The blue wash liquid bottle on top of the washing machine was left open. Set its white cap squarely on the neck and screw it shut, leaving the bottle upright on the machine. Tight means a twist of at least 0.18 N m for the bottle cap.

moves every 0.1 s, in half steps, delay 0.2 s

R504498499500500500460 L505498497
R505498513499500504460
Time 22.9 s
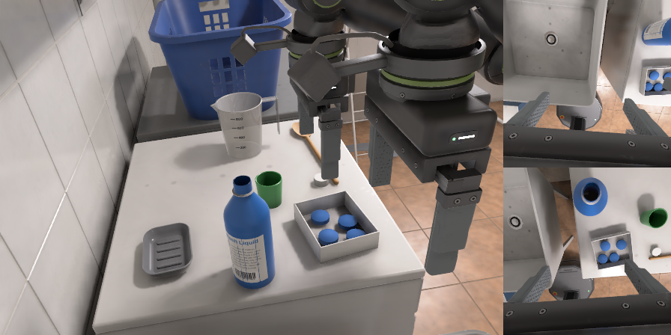C533 R515573372500600500486500599110e582546389 L529563322500600500486500599110e595534301

R508500537498498510460
R513504562497498514460
R516506585497496516460
R517506598498496516469
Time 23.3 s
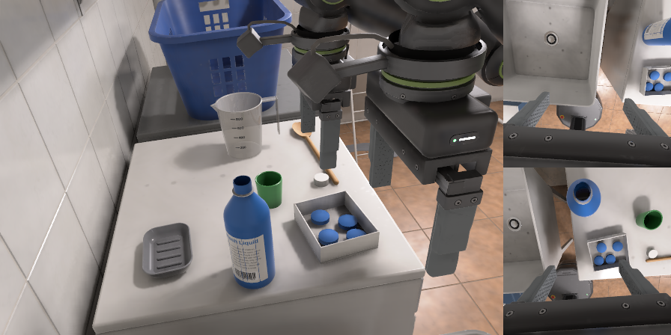C533 R516574379494600498486501599079e585549397 L529563322500600500486500599110e595534301

R517508598498496516500
R516508596497496516500
R518508596497496516500
R518510596498496516500
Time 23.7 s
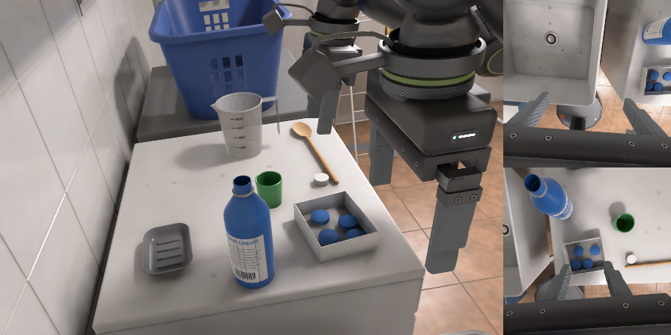C533 R519576402482598496482501598048e595553418 L529563322500600500486500599110e595534301

R518514596499496514500
R515514589499496514500
R514512577498498516500
R510510557498498516500
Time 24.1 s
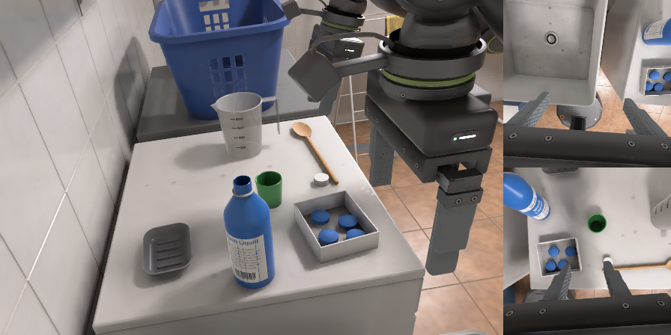C533 R522579423471595493479500598048e607551438 L529563322500600500486500599110e595534301

R507508541497498516500
R505504524497500512500
hold
hold
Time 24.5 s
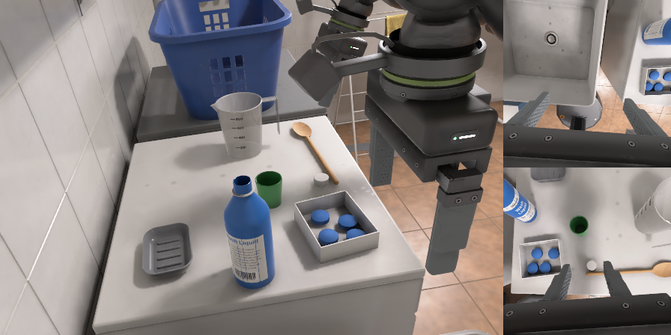C533 R523582433461592491478500597048e616548447 L529563322500600500486500599110e595534300

hold
hold
hold
R507496497
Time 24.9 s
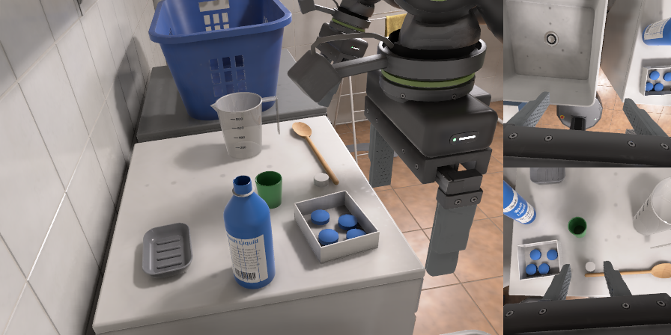C533 R523582433460591491478500598048e616548448 L529563322500600500486500599110e595534300

hold
hold
hold
L502500498
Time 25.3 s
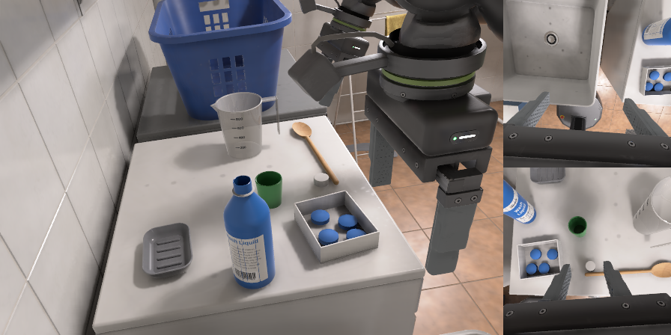C533 R523581433460591491478500598048e616548448 L529563322500600500486500599110e595534300

R502504498e493508494 L502506498e494500499
R502516498e493522494 L505518497e496514499
R502530498e493534494 L505530497e496528499
R502540498e495542495 L502540498e496534499
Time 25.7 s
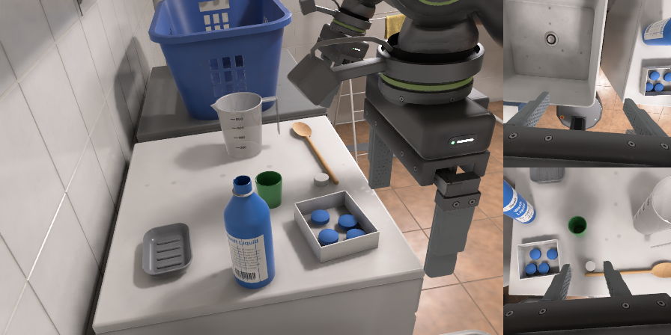C533 R523584433460591491478500598048e616550448 L529565322500600500486500599110e595536300

R502550498e496548491 L502550498e498538500
R502548498e496546491 L503548497e498538500
R503540497e495542495 L505542497e496536499
R505536497e495542497 L505538497e496534499
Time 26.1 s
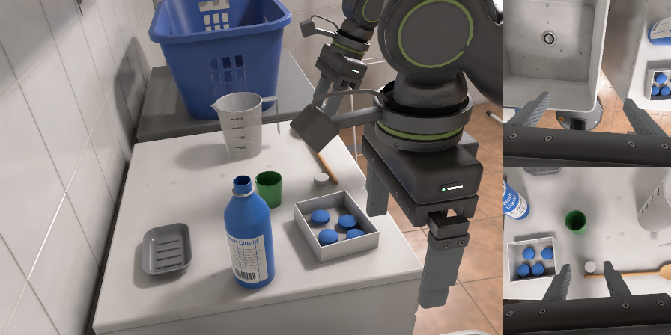C533 R523594433460591491478500598048e616560447 L529576322500600500486500599110e595546300

R504536499e495542497 L504538499e496534499
R502540500e495542495 L504540499e496534499
R502536498e493540494 L502536498e496532499
R502536498e495540495 L503538497e496534499
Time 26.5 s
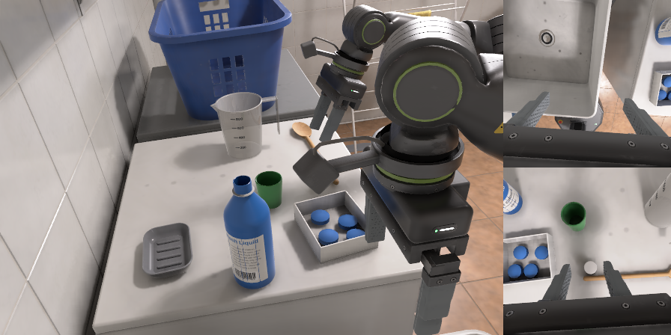C533 R523604433460591491478500598048e616569447 L529585322500600500486500599110e595555301

R502534498e495540497 L505536497e496534499
R502536498e495542495 L505538497e496534499
R502538498e495542495 L502538498e496534499
R502536498e495542497 L502536498e494534499
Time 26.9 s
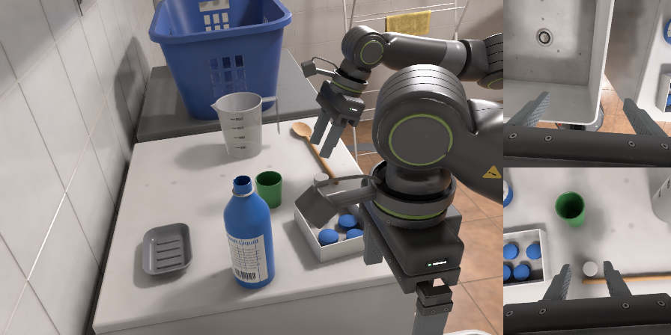C533 R523612433460591491478500598048e616578447 L529594322500600500486500599110e595564301

R502528498e492538498 L502528498e492532498
R502514498e492524498 L503516497e494518499
hold
L504498499
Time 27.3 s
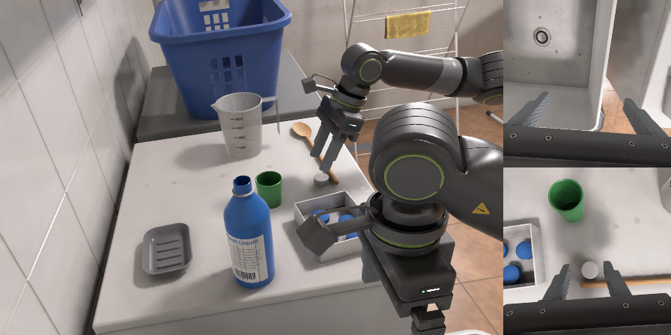C533 R523619433461591491478500598048e616586448 L529600322500600500486500599110e595572300

hold
hold
hold
R500516500
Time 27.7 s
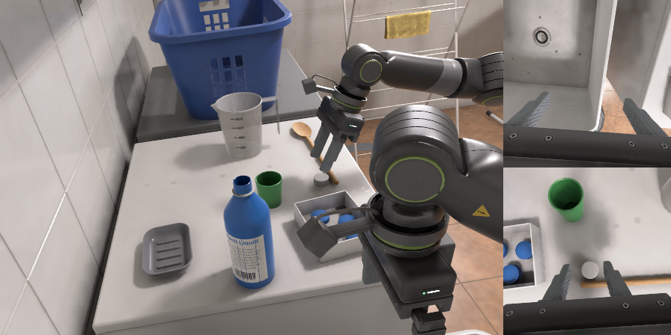C533 R523619433460591491478500598048e616586448 L529600322500600500486500599110e595571300

R500532500
R502542500
R502542502
R504536501
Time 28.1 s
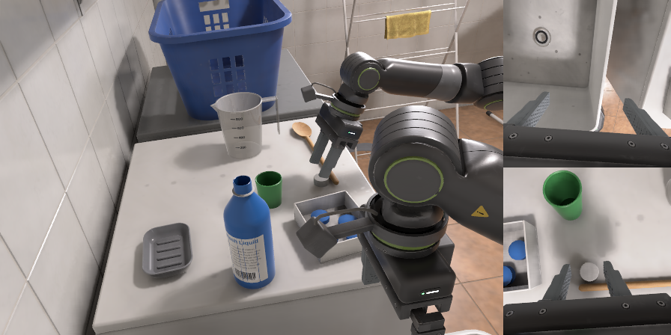C533 R523625434460591491478500598048e617588446 L529600322500600500486500599110e595571300

R502526500
R502512498
hold
hold
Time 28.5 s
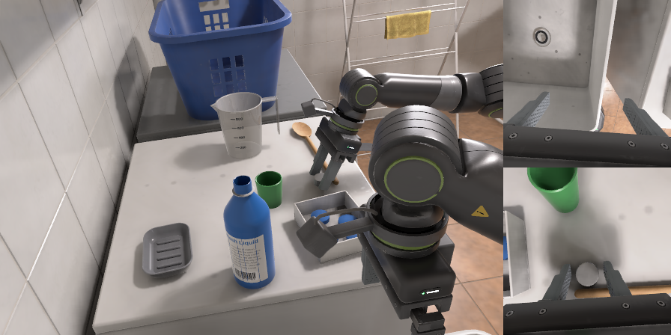C533 R523631434460591491478500598048e617591444 L529600322500600500486500599110e595571300

R502498498500500500460
R502498498500500500460
R502498498500500500460
R502498498500500500460
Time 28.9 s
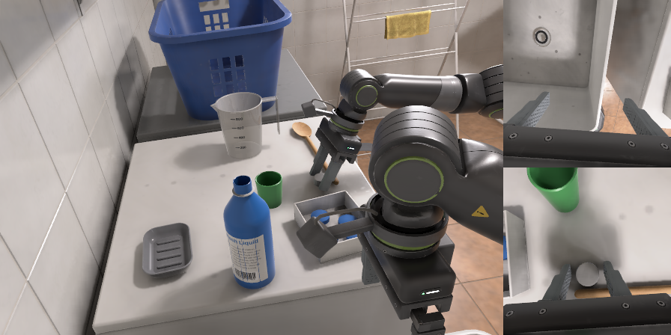C533 R523631434460591491478500598046e618591444 L529600322500600500486500599110e595571300

R502498498500500500468
hold
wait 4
R502470498500496500500
R501438496500492500500
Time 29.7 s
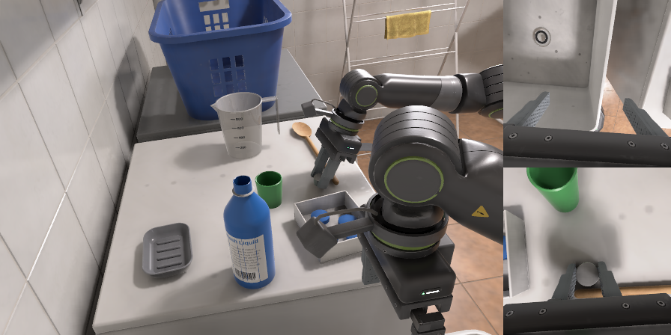C533 R523631434461591491478500598031e617591444 L529600322500600500486500599110e595571300

R497406485500480502500
R492390474500468500500
R480388459500462500500
R472396443500462500500 L503498497
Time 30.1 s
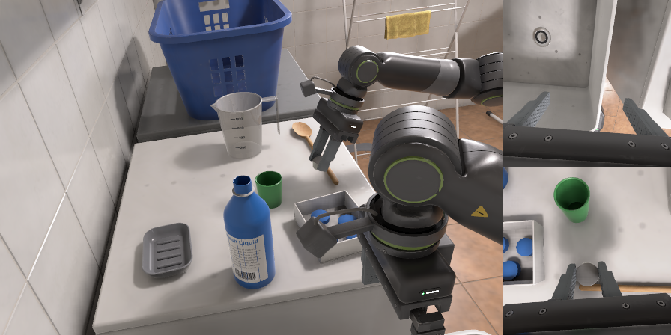C533 R522613431462591485464500593031e613583448 L529600322500600500486500599110e595571300

R463408428500462500500
R455420416500462500500
R452430410500462500500
R453434408500462500500
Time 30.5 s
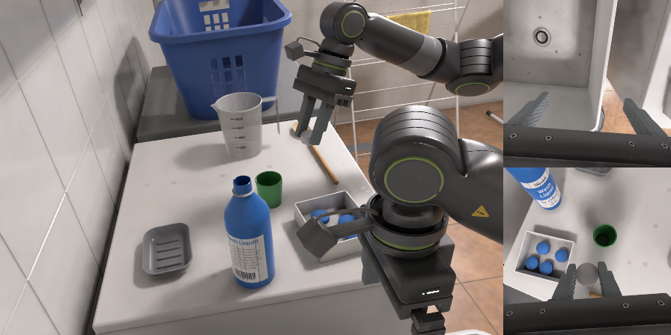C533 R513593416468591475438500578031e596575440 L529600322500600500486500599110e595571300

R451440405502462500500
R449448405502462502500
R446458400500464502500
R446468400500464500500
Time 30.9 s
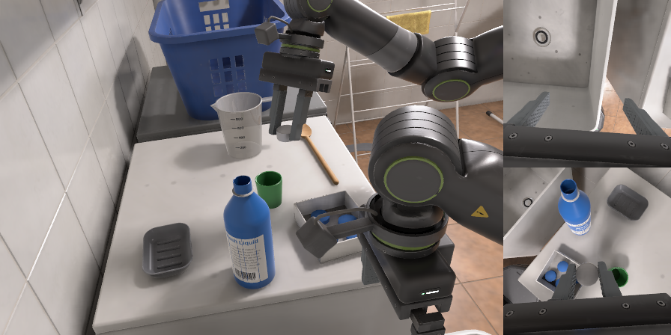C533 R502580396477591467417500556031e578566421 L529600322500600500486500599110e595572301

R452480410500468500500
R460490423500472502500
R472496443502480502500
R482498461502488502500
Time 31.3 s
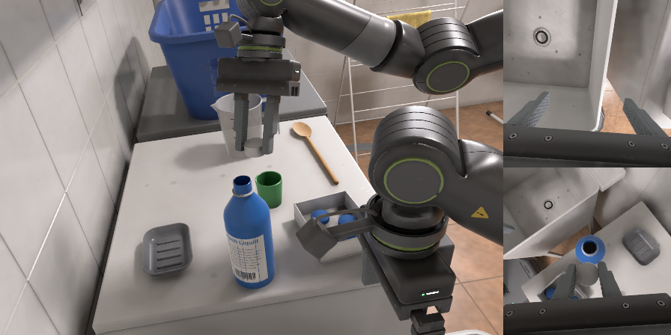C533 R491576376487591461406501534031e567551402 L529600322500600500486500599110e595572301

R492500480500494502500
hold
hold
hold
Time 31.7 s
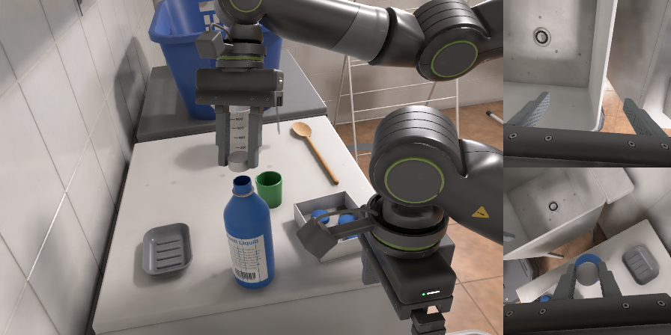C533 R487576370489591461404500528031e565545396 L529600322500600500486500599110e595572301

hold
hold
R509498498
hold
hold
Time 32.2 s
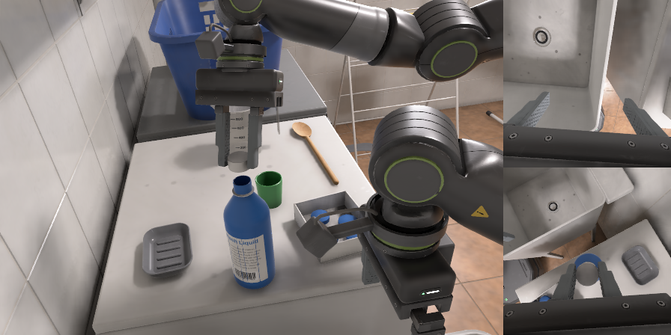C533 R488576370488591461404500528031e565546396 L529600322500600500486500599110e595572301

hold
R505508497
R504518499
R504522499
R504518499
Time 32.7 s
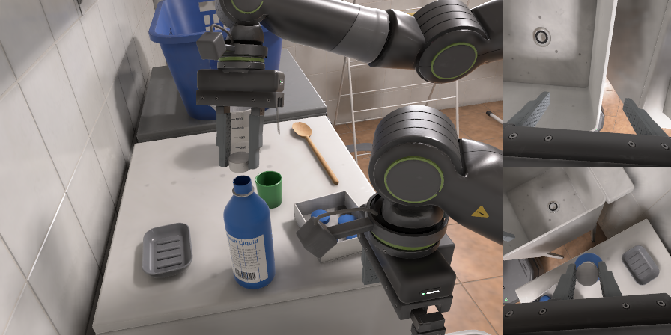C533 R488577370489591461404500528031e565547396 L529600322500600500486500599110e595572301

R507514497
R507512497
R507512497
R506514499
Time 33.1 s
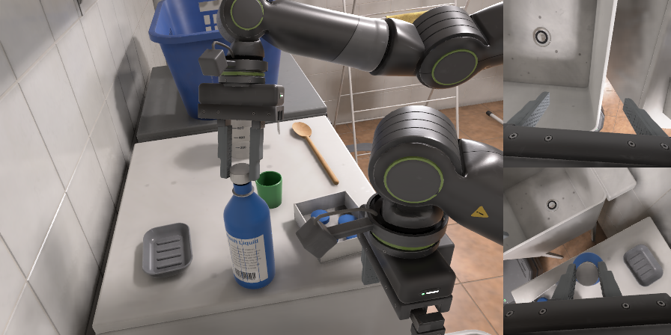C533 R487582370488591461404500528031e566549396 L529600322500600500486500599110e595572301

R504522499
R504528501
R504528499
R504524499
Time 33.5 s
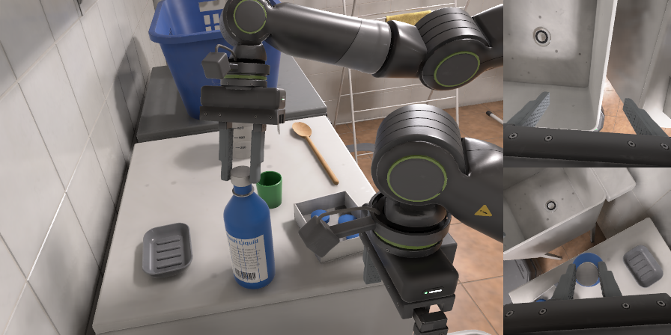C533 R487582370487591460404498528032e566550397 L530600322500600500486500599110e595571301

hold
hold
R504516501502526500500
R502522502502556498500
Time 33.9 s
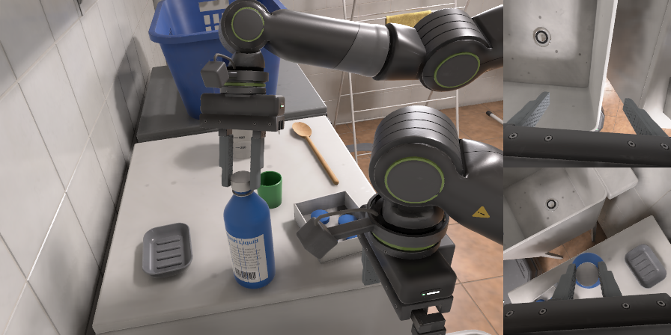C533 R487584370488591461404500528031e566550396 L529600322500600500486500599110e595571301

R501526504500582498500
R501530504500598498500
R501530504500606498500
R501530506501606496500
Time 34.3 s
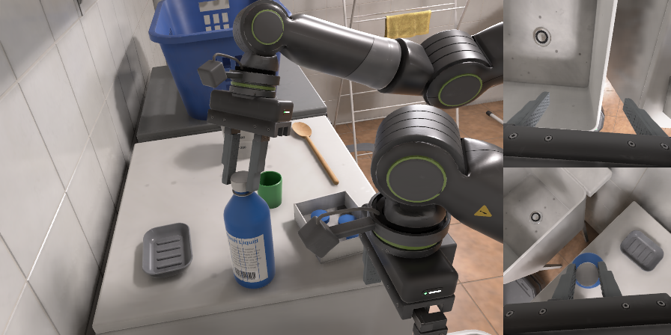C533 R487585371471591470427499568031e571564397 L530600322500600500486500599110e595571301

R503530507499606496500
R505530505499608496500
R507530506499608496500
R507530506499606496500
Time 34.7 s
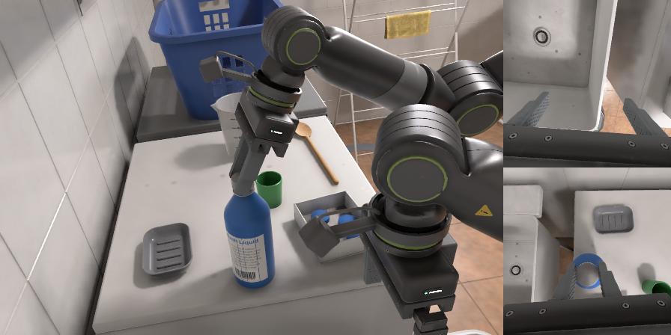C533 R486585372457590499498500600031e572568388 L530600322500600500486500599110e594571301

R509530504497606495500
R510530502497604495500
R510528500498584498500
R510528500498564498500
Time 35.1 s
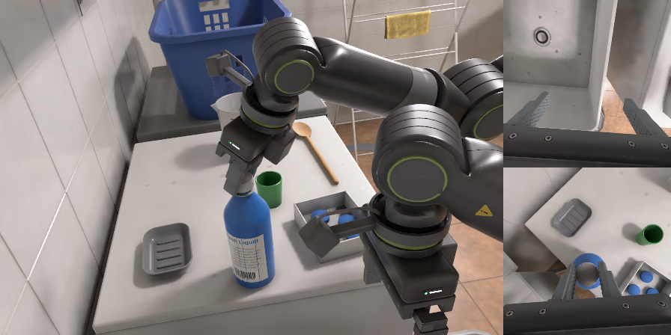C533 R487585374470591530571501571031e568556376 L530600322500600500486500599110e594571301

R509520498497542497500
R509504496497518497513 L500500500
R509498496
hold
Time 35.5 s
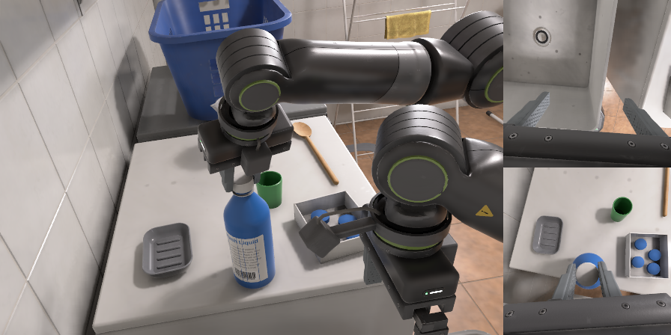C533 R487585374485591539593500536031e566543371 L529600322500600500486500599110e594571301

R509498498
hold
L505498497
hold
